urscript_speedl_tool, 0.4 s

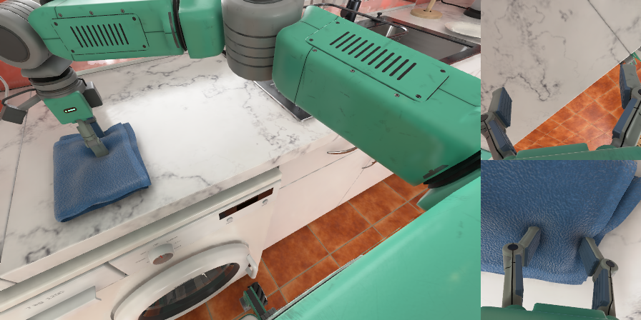R -310 327 334, 0 100 0, -49 -1 87, 50. L -511 195 141, 0 100 0, 99 0 -11, 116. Base. Camera 1259, 0 76 66, 100 0 0

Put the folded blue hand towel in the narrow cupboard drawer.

speedl(in_tool([0.000, -0.001, 0.000, 0.00, 0.00, 0.00]), a=5) # right
rq_move(164) # right
speedl(in_tool([0.000, 0.000, 0.000, 0.00, 0.00, 0.00]), a=5) # left
rq_move(1) # left
set_base([0.000, 0.000, 0.000])
